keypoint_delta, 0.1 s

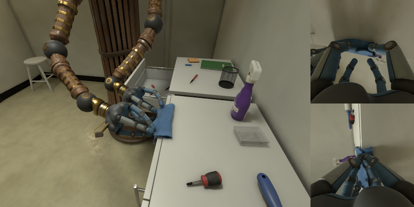R -26 417 401, 91 21 -36, 12 69 71, 0, tips 0 -6 182, 9 3 183, 1 13 181, -12 0 182. L 0 427 528, 80 18 -58, 31 70 65, 55, tips 0 38 179, 37 0 179, 0 -37 179, -37 0 179. Camera 1223, 0 59 81, 100 1 0

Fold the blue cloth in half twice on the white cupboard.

R500500500t500538473i448497456m500451459r550499455 L501494499501499502501499501t500500500i500500500m500500500r500500500
